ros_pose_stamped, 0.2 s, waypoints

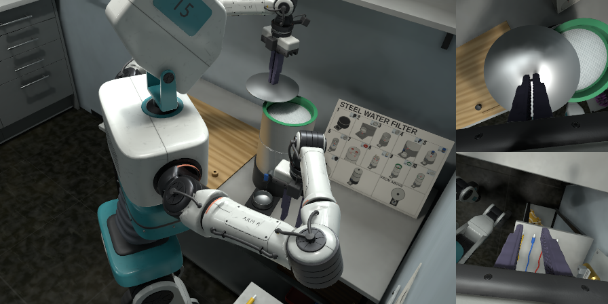R 332 -253 273, 0 0 -100, 54 -84 0, 32. L 516 211 394, -2 1 -100, 18 -98 -1, 5. Base. Camera -148 -803 1119, 34 67 -66, 91 -41 5
right_pose: {position: {x: 0.3319, y: -0.2535, z: 0.2734}, orientation: {x: 0.959, y: 0.283, z: -0.002, w: 0.001}}
right_gripper: {position: 0.0323}
left_pose: {position: {x: 0.5163, y: 0.2107, z: 0.3940}, orientation: {x: -0.996, y: -0.092, z: 0.008, w: 0.004}}
left_gripper: {position: 0.0046}
base: {forward: 0.0000, left: 0.0000, turn_left: 0.000}

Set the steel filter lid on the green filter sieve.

right_pose: {position: {x: 0.3319, y: -0.2536, z: 0.2731}, orientation: {x: 0.959, y: 0.283, z: -0.002, w: 0.000}}
left_pose: {position: {x: 0.5278, y: 0.1602, z: 0.3950}, orientation: {x: -0.988, y: -0.153, z: 0.004, w: 0.002}}
left_gripper: {position: 0.0000}
base: {forward: 0.0001, left: 0.0000, turn_left: 0.000}
